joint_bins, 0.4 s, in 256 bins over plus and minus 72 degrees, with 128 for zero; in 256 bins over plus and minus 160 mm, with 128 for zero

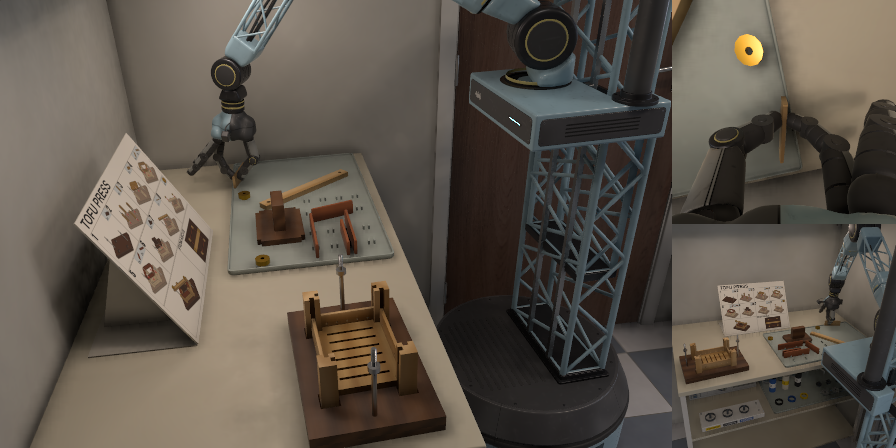R joints 16 54 -4 89 6 33 -5, 784 -241 46, 8 -2 -100, 95 -30 8, 1, tips 0 -13 175, 30 116 165, 0 11 178, -30 120 161. Torso joints 580. Camera 752 1290 687, -13 -87 -48, -98 18 -4

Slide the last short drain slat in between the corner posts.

128 126 128 129 128 129 128 0 128 128 128 128 124 131 128 128 128 128 120 133 128
